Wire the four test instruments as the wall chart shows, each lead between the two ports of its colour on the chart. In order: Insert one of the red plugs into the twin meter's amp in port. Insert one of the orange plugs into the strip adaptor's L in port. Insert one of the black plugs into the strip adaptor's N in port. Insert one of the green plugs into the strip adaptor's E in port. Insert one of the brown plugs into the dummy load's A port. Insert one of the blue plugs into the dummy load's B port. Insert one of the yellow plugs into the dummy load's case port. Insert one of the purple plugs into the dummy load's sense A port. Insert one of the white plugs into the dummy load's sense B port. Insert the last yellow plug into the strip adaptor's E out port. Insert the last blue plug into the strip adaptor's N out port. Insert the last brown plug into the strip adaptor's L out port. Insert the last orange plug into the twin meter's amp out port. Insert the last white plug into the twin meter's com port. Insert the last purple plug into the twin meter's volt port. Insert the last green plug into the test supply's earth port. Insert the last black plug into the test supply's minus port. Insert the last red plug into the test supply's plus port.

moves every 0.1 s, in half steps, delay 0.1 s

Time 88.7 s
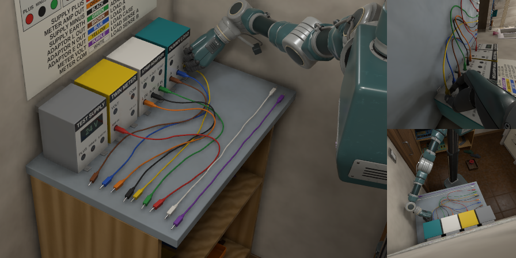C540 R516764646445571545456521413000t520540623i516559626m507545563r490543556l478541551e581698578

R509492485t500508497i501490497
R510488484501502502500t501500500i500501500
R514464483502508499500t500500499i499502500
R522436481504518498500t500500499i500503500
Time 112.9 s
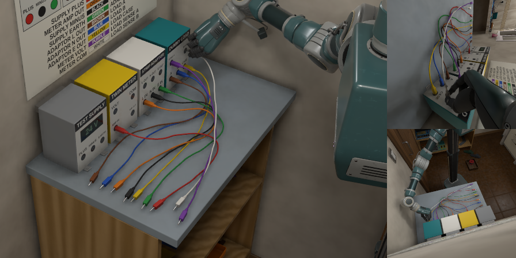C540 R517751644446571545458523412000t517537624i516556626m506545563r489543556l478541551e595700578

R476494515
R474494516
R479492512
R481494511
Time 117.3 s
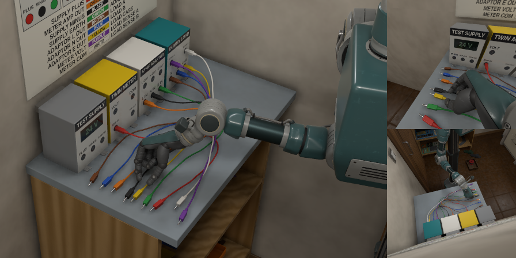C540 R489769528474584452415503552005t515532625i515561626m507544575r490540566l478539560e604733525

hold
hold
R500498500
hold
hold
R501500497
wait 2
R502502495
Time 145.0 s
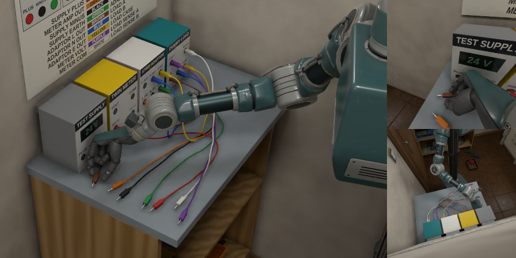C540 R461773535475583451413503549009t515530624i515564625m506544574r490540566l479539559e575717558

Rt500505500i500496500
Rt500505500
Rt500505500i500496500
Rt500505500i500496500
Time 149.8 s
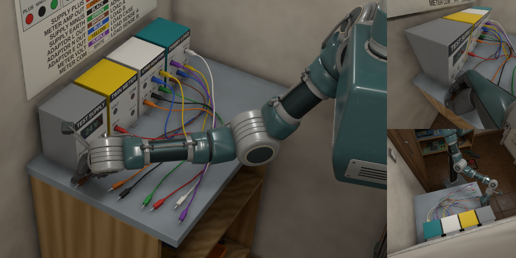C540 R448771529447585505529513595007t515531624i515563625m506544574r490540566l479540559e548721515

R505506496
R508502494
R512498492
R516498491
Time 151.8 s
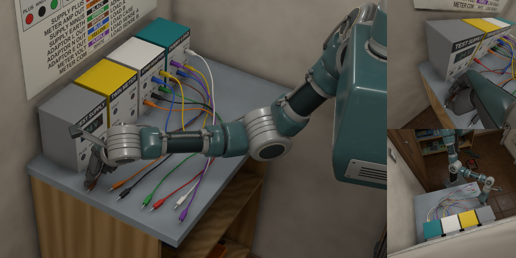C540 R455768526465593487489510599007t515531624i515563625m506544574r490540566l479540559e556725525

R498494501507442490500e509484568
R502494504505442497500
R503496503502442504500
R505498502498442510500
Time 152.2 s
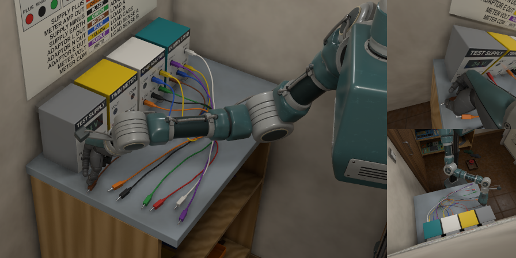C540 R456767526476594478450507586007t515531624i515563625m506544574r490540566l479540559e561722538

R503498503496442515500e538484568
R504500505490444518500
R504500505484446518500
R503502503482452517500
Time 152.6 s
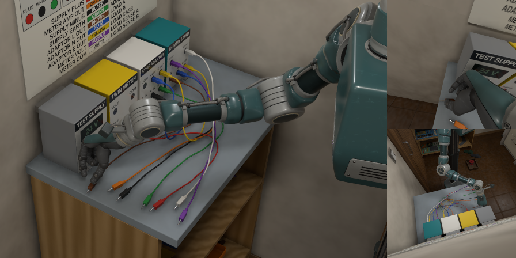C540 R456767527477591465422505563007t515531624i515563625m506544574r490540566l479540559e566720549

R504500505483460515500
R506502508487474510500
R511506510492484506500
R512506508495492503500
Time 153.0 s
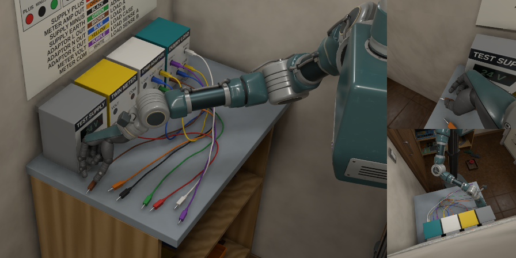C540 R458768528480585450409503541007t515531624i515563625m506544574r490540566l479540559e569714559

R507502506
hold
R502500499
hold
hold
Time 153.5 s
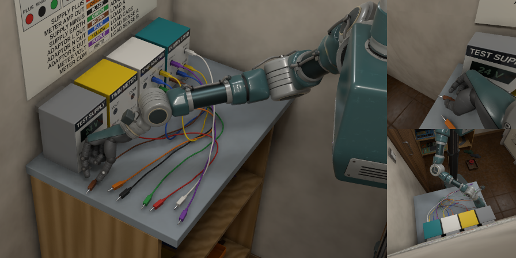C540 R459768529481584448408503539007t515531624i515563625m506544574r490540566l479540559e570713561

R502506499502504504500
R503512501503506507500
R504516498503506505500
R503516497
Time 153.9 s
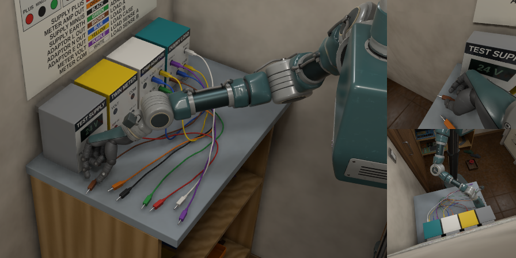C540 R459771530477584450409500542007t515531624i515563625m506544574r490540566l479540559e572715559

R501514497
R501510497
hold
hold
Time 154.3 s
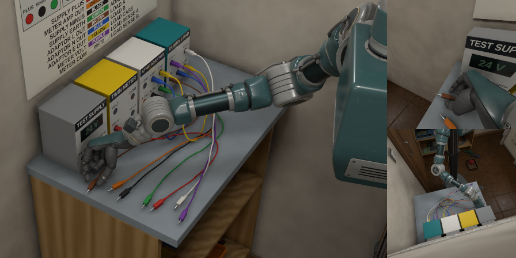C540 R459773530476583450409499542007t515531624i515563625m506544574r490540566l479540559e572715558

Rt500503500i500498500
Rt500505500i500496500
Rt500505500i500496500
Rt500504500i500496500
Rt500504500i501495500
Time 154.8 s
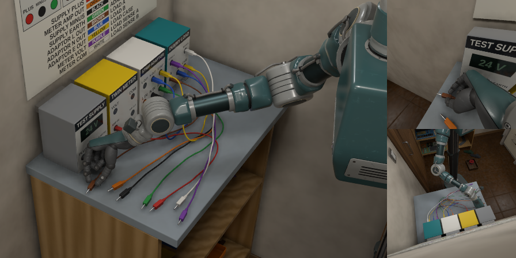C540 R459773529476584450409499542001t515535624i516559626m506543574r490540566l479540559e572716558

Rt500502499i500497499
Rt500508497i501492497m500500498r500501499l500500499
Rt501514495i502487495m500500497r500500497l500500497
Rt502516495i503486495m500500497
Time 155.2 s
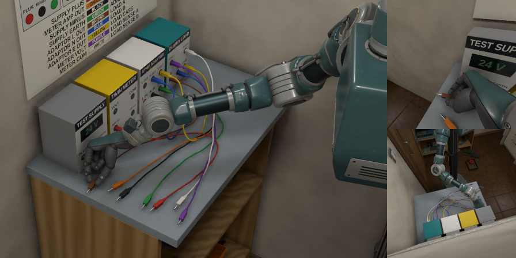C540 R459773530476584450409499542000t515536624i516557625m506544573r490540565l479540559e572716558

Rm500500497r500500497l501501498
Ri502486495m500500497r500500497l501501498
Rt501509497i500490496m500500497l501501498
Rt501505498i500494498m500500497r500500497l500500498
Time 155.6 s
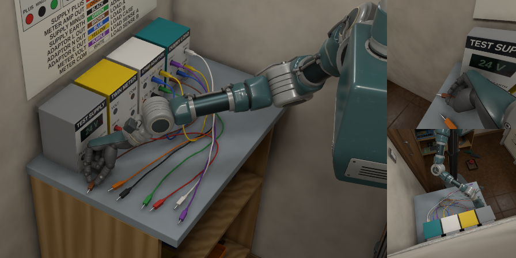C540 R459773529476583450409499542000t515537624i516557625m506544569r490540561l479541555e572716558

Rm500500497l500500498
R504494498t501507498m500500497r500501498l500500498
R510464498500502500500m500500497l500501498
R519430498500510500500e524494520
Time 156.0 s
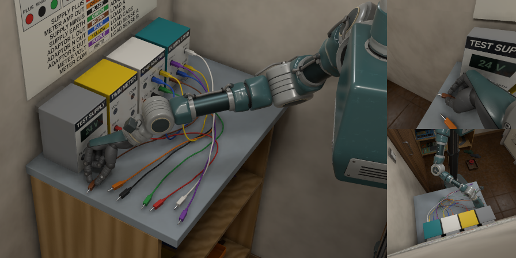C540 R459772529476584450409500542000t515536624i516557625m506544566r490541558l479541553e572715558

R540404497500524500500m500501499r499501499
R561394498499540498500t501508497i501492497
R577398509499554498500t501510497i501491497m500501499r500501499
R584410521498560496500t501511496i501489496r500501499
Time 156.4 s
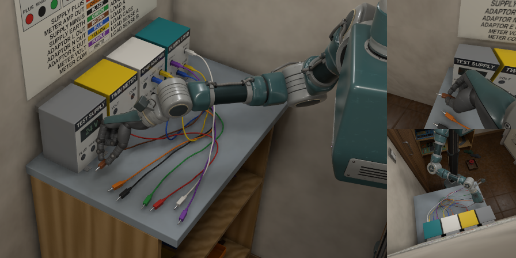C540 R468752530467584456420500560000t515536624i516557625m506545564r490542557l478542552e581717561

R587434537498562496500t501513496i502488496m500500499l500500499
R585456551497562497500t502514495i503487495r500501499
R583474561497560497500i502491496e550510484
R580484564497560497500t501510497i501490496e543508484
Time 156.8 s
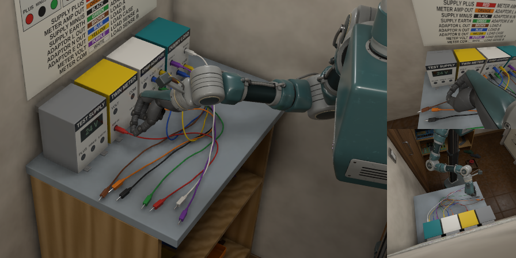C540 R485739539453584472453503588000t516542622i518552624m506545563r490543556l478542551e594721556

R563494555498550496500t499499502i499501502m500498511r500498510l501497509
R532500527499526498500
Rt500502501i500498501
Rt501504499i501495499m500501502r500500502l500500501
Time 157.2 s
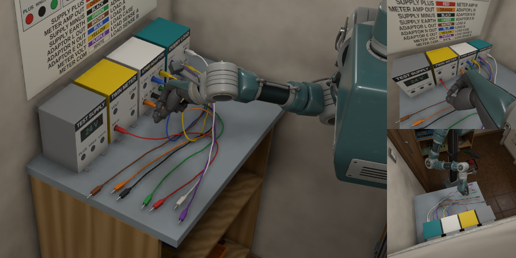C540 R495738549448584485479504598000t515540624i517554626m506543573r490541565l479538559e601723553

R501498497500500500500t501510496i502489496m500501498r500500498l500501499
R484498485500498500500t501507497i501493497m500500498r500500498
R458502466500494500500t500498499i499502499m499500500r500500499
R430512449500480500500t500491500i498510500m500500502r500500501l500500501
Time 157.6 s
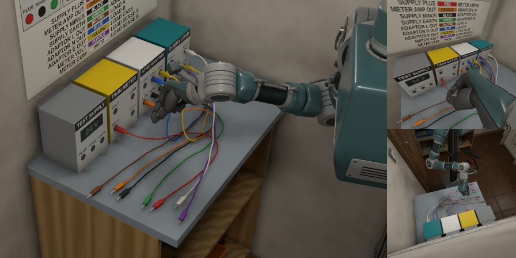C540 R491738546448584484477505597000t515541624i516553625m506543572r490541564l479539558e597724551

R415524440503462501500t500489500i499511500r500500502
R412534439503450501500t500491501e451488514
R418540441501446502500e452484520
R425550447501444502500
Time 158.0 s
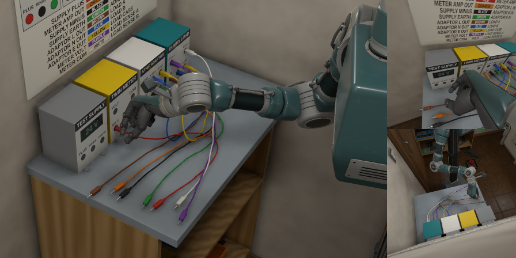C540 R473745534455584469448504586008t515530624i516563625m506544574r490541566l478539560e585723552

R431562450501444502500
R447570461501452502500
R468576473499462503500
R486570484499476503500t500501500
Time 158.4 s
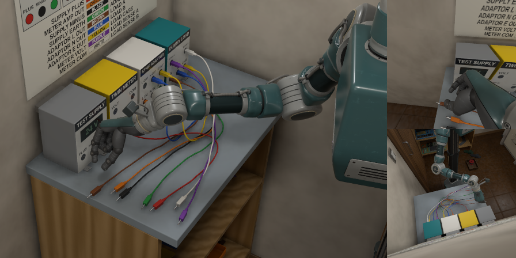C540 R462757526467584457425503566009t515530625i516563625m506544574r490541566l478539560e578721553

R497556493501488502500
R502536495
R503520497
hold
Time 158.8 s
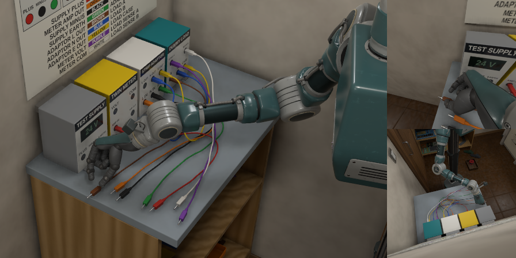C540 R461768524470584455419503559008t515530625i516563625m506544574r490541566l478539560e576721553

hold
hold
R501500497
R501504497
R503508497
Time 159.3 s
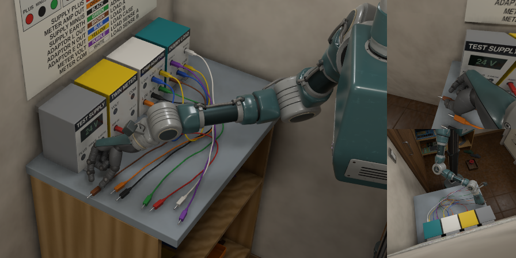C540 R461769524469584455419503559008t515530625i516563625m506544574r490541566l478539560e576722552

R505510496498498501500
R503512497
R501512497
R501510497
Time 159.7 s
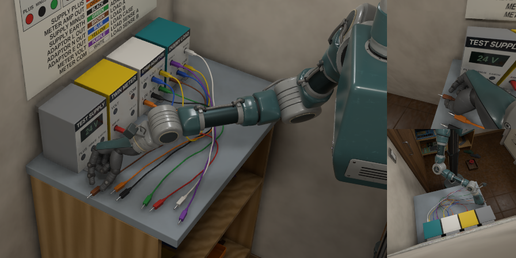C540 R462771524470583454419503559008t515530625i516563625m506544574r490541566l478539560e577722551

R501510497
R501510497e496498502
R501512497e496498502
R502510499e497498499
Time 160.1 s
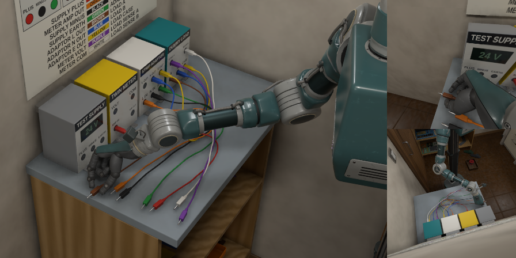C540 R462774524469583454419503558008t515530625i516563625m506544574r490541566l478539560e576722551

R501498497e498500501
hold
R501498497
hold
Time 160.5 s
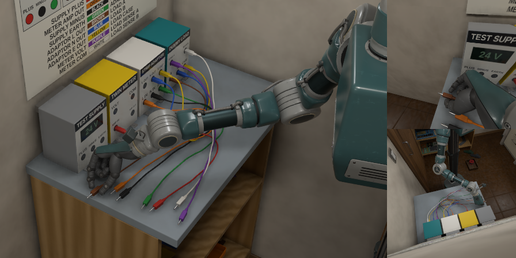C540 R461774524470583454419503558008t515531625i516563625m506544574r490541566l478539560e576722551

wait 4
R504498498502500499500
hold
R501500497
hold
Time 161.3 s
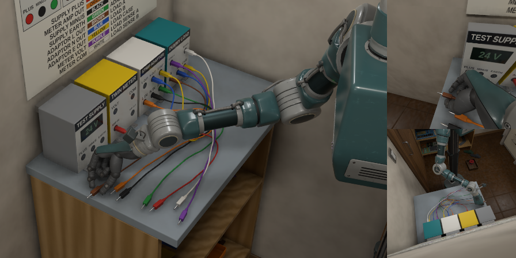C540 R462773524470584454419503559008t515531625i516563625m506544574r490541566l478539560e576722551

R501500497t500505500i500497501
hold
Rt499506500i500494500
Rt500505500i501492500
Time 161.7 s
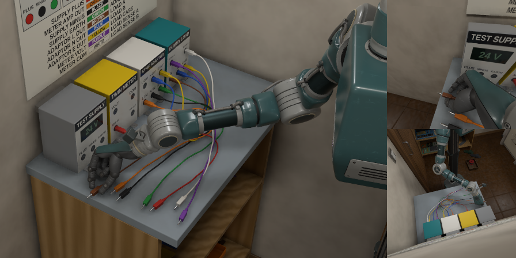C540 R462773524470584454419503559003t515535625i516561626m506544574r490541566l478539560e576722551

Rt500505500i501492500
Rt500505498i501494497
Rt501511496i502489495m500500497r500500497l501500498
Rt502516493i503484492
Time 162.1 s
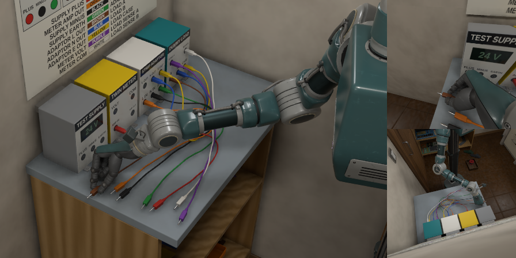C540 R462773524470584454419503559000t515536625i516558627m506544574r490541566l478539560e576722551

Rt501517494m500500497r500500497l501500497
Rt501514495i502487495m500500497r500500497
Rt501511496i501489496m500500497r500500497l501500498
Rt501510497i501490497m500500497r500500497l500500498
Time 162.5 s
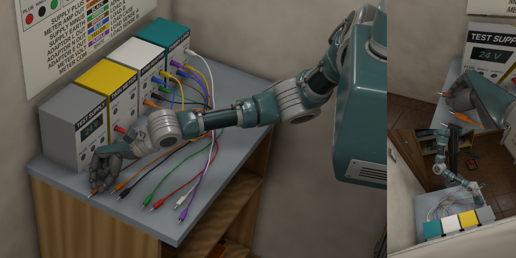C540 R462774524470584454419503558000t515537624i517557625m507544570r490541562l479539556e576722551

Rt500507498i500493498m500500497r500500497l500500498
R505480497501502502500m500500497l500500498
R513446499500506500500m500500497r500501498l500501498
R530412497500516500500
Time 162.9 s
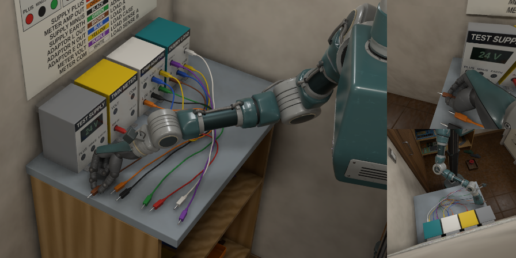C540 R462771524469584455420503559000t515536624i516558626m507544566r490540559l479539554e578722552

R552390498500530500500t501508497i501492497l500501499
R573388506499542498500t502510497i502490497m500501499r499501499l500501499e547510496
R586396520499550498500t502512496i502489496m500501498e548508494
R593416543498556496500t502513496i502487496r500501498l500501499e549508493
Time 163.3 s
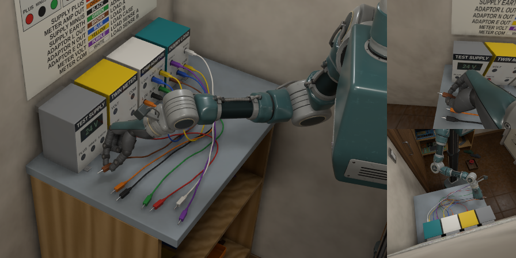C540 R471752525462584461432503573000t515536624i516558626m507544564r490541558l479541552e585723552

R594442567497560497500t501514495i502486495e555508490
R594464584497562497500t502516494i503484494r500501499e558506493
R591482592497564499500i503484494e556504492
R587492599497564499500t502515495e550504490
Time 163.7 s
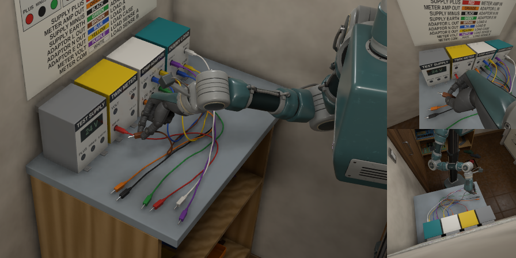C540 R492738541449584480473506596000t515537624i517558626m507545563r490543556l478542551e599725549

R582502601497564497500e543502489
R572510608497562497500e533502489
R559520614499562498500e520502491
R535534614499558498500e494506492
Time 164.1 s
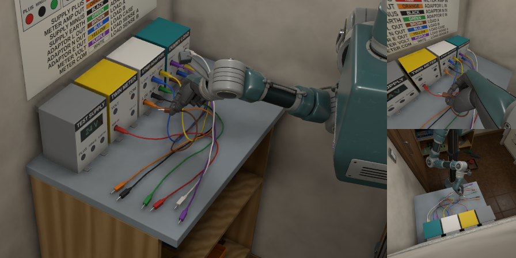C540 R507739564446584502517509598000t515537624i517558626m507545563r490543556l478542551e606726547

R498550611497552499500e459508492
R466554597497542499500e431508494
R444544579500532500500e417502501
R438526557500518500500
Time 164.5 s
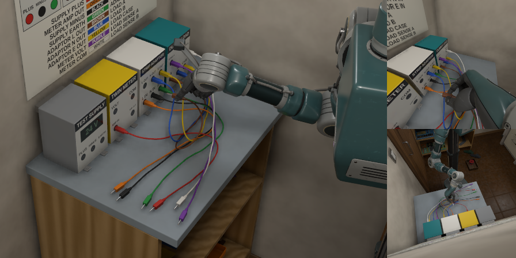C540 R505748586450584518548510587000t515537624i517558626m507545563r490543556l478542551e595727546

R443510539500508500500
R460502523
R478500510
Rt502513496i501486495
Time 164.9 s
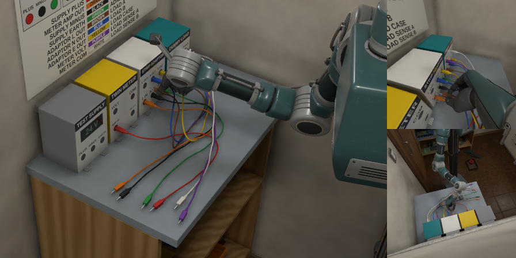C540 R495751594451584521553510584000t515537624i517558626m507545563r490543556l478542551e584726547

R500498500t502508498i501491497
Rt502507498i501493498
Rt501507498m500500501
Rr500500501
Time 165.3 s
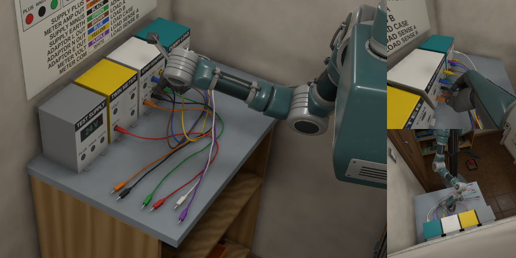C540 R495751595451584521553510584000t516536624i516558626m507545563r490543556l478542551e584726547

hold
R499498498500498500500t500509497i501491497
R498498501499494498500i501490497r500500499
R495498504498494496500m500500499
R494498505499496498500
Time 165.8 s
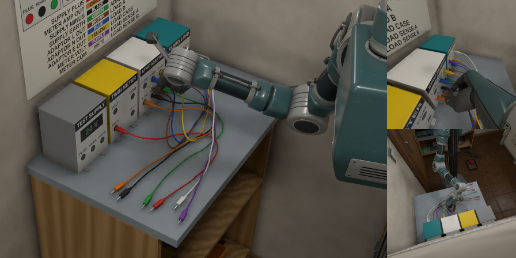C540 R494751595451585520551510585000t516537624i516558626m507545564r490543556l478542551e584725548

R491498504
R491498504
R491498504
R492498502
